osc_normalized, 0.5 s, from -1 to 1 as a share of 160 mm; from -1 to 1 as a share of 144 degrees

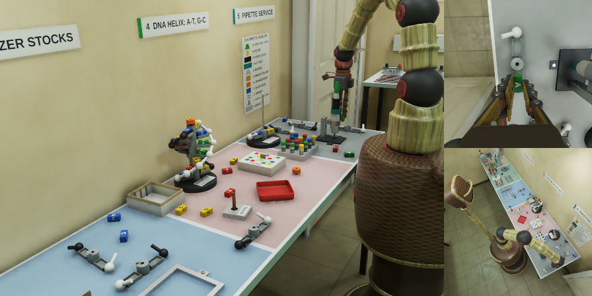R 232 -547 77, 1 1 -100, 34 94 1, 17. Base. Camera 322 1284 603, 24 -91 -35, -97 -23 -5

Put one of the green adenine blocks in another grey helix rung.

[-0.001, 0.002, -0.024, -0.002, 0.003, -0.006, 0.82, 0.000, 0.000, 0.000]
